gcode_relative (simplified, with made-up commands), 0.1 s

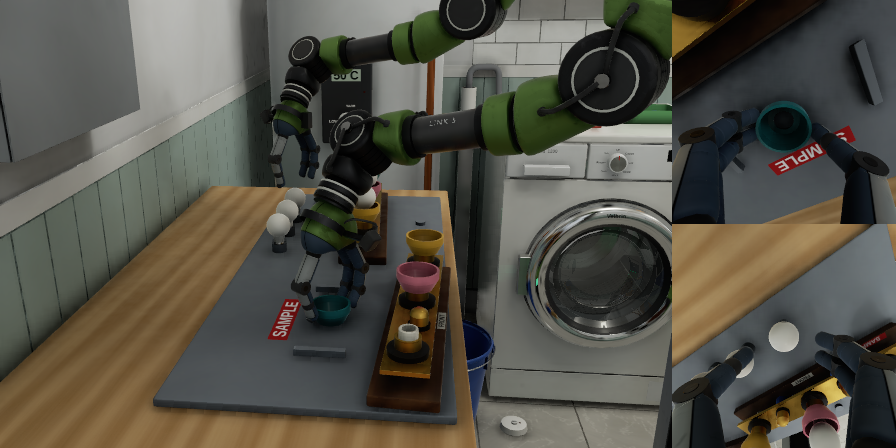R 631 -345 112, 0 0 -100, -47 -89 0, 68, tips 0 -43 145, 12 42 146, -12 42 147. L 499 93 40, 0 0 -100, 61 79 0, 53, tips 0 36 146, 12 -34 147, -12 -34 147. Base. Camera 373 971 470, 12 -94 -33, -99 -13 -1

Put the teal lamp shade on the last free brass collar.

T2 G91 G1 X0.0 Y0.0 Z0.0 A0.0 B0.0 C0.0 S36.6
T2 M100 (thumb) 0.0 -3.1 -0.3
T2 M100 (index) 0.0 2.5 -0.2
T2 M100 (middle) 0.0 2.0 0.0
